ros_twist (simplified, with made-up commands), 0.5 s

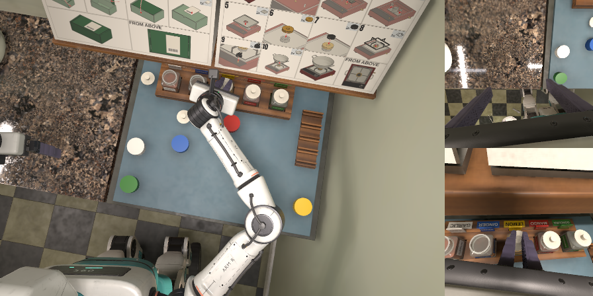R 690 -337 150, 59 -22 -78, -34 -94 1, 14. L 440 175 279, 0 0 -100, 0 -100 0, 128. Base. Camera 332 -328 1158, 15 0 -99, 2 -100 1

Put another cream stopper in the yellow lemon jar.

right_twist: {linear: {x: 0.000, y: 0.000, z: -0.022}, angular: {x: 0.00, y: 0.00, z: 0.00}}
right_gripper: {position: 0.000}
left_twist: {linear: {x: 0.000, y: 0.000, z: 0.000}, angular: {x: 0.00, y: 0.00, z: 0.00}}
left_gripper: {position: 0.128}
cmd_vel: {linear: {x: 0.000, y: 0.000}, angular: {z: 0.000}}
